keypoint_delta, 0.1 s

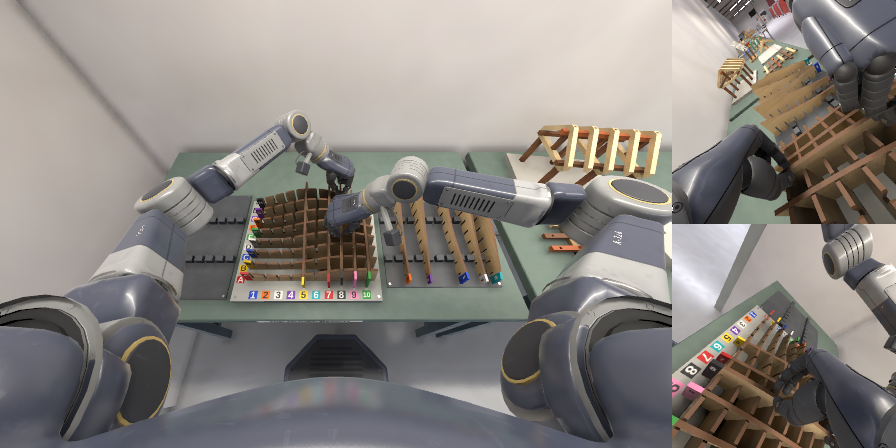R 16 510 303, -1 99 12, -100 -1 1, 7, tips 15 36 124, 23 58 125, 6 59 125, -10 40 66, -21 39 59. L 15 528 455, 2 100 -4, -100 2 1, 0, tips 15 -38 124, 16 -53 125, 6 -45 63, -10 -43 56, -22 -41 51. Base. Head 0 57. Camera 664, 0 84 54, 100 0 0

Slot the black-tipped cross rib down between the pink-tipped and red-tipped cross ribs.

R500501478494499505508499505t501507498i500496499m500496499r500500498l500500498 L500500500t505480492i503520491m500500500r500500500l500500500 B500500500
